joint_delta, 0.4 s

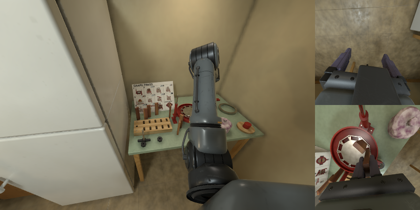R joints 0 131 -120 83 27 42 42, -134 -801 968, -8 -9 -99, -75 66 0, 17. L joints -11 -3 -8 118 -16 -108 23, 350 160 691, 0 0 -100, 0 -100 0, 94. Torso joints 398. Base. Head -85 37. Camera 167 -87 1466, 6 -80 -60, -100 -8 0

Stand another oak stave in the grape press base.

R500497500502499496498483 B500500500 E500500
